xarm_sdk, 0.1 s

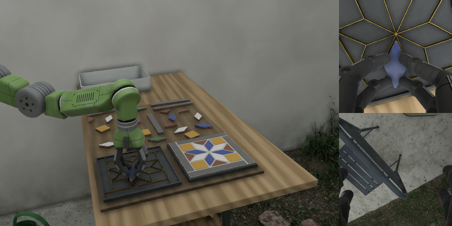R 446 -268 137, 0 0 -100, 0 100 0, 126, tips 18 -74 147, 18 74 147, -18 74 147, -18 -74 147. L 622 235 60, 0 0 -100, 96 28 0, 9, tips 19 11 145, 18 -14 146, -18 -12 145, -18 13 146. Base. Camera 1052 -509 630, -33 85 -41, 94 35 -5
right.set_servo_cartesian([445.8, -267.8, 136.8, 180.0, -0.1, 180.0])
right.set_gripper_position(850)
right.move_thumb(18.4, -73.8, 146.7)
right.move_index(18.4, 73.6, 146.7)
right.move_middle(-18.4, 73.6, 146.7)
right.move_ring(-18.4, -73.6, 146.7)
left.set_servo_cartesian([621.8, 235.4, 59.6, -179.8, 0.1, 106.5])
left.set_gripper_position(59)
left.move_thumb(19.1, 11.0, 145.2)
left.move_index(18.4, -13.8, 146.0)
left.move_middle(-18.4, -12.2, 145.5)
left.move_ring(-18.4, 12.9, 145.8)
base.move(0.0, 0.0, 0.0)

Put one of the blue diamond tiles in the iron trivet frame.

right.set_servo_cartesian([445.8, -268.0, 136.8, 180.0, 0.0, 180.0])
left.set_servo_cartesian([621.4, 232.6, 49.7, -179.8, 0.1, 106.0])
left.set_gripper_position(4)
left.move_thumb(18.1, -3.1, 138.2)
left.move_index(18.4, 9.3, 135.0)
left.move_middle(-18.4, 8.8, 134.5)
left.move_ring(-18.4, -9.1, 134.8)
base.move(0.1, 0.0, 0.0)
